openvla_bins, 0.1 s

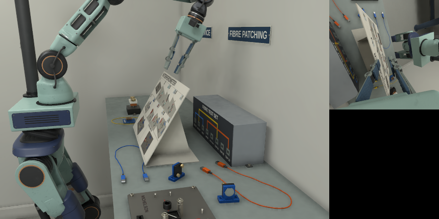R 32 -166 1134, -43 89 15, -88 -37 -29, 32. Base. Camera 460, -1 -96 -27

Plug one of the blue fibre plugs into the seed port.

120 133 113 130 129 122 59 128 128 128
